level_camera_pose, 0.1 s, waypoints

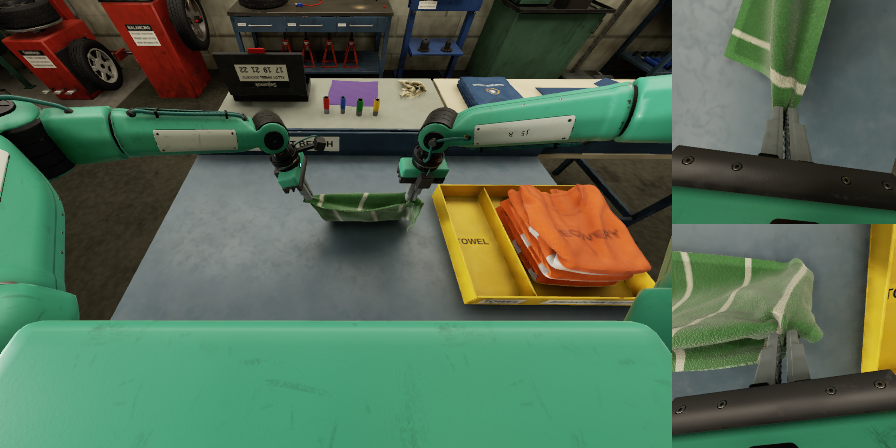R 216 491 427, 0 100 0, 100 0 -1, 7. L -81 490 431, 30 95 -1, -4 0 -100, 3. Base. Head 0 56. Camera 1499, 0 83 56, 100 0 0
R554623357500600500600500499007 L480623358530595499496500400003 B500500500 E500500

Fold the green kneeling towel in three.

R554629348500600500600500499006 L480629349530595499495500400000 E502500
